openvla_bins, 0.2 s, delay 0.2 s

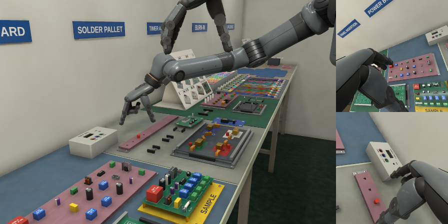R -112 27 1000, 0 96 29, -99 4 -11, 67, tips 16 -11 123, 29 102 125, 6 44 75, -13 40 67. L 59 -131 552, 1 96 30, 100 0 -2, 96, tips 17 13 122, 29 -106 123, 6 -107 125, -18 -107 121. Base. Camera 401, -1 -96 -30

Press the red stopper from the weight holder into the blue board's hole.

128 129 128 128 134 130 119 128 129 128 127 122 128 128 128 128 128 128 128 128 128 128 128 128 128 255 128 128 128 128 128 128 128 128 128 128 128 128 128 128 128
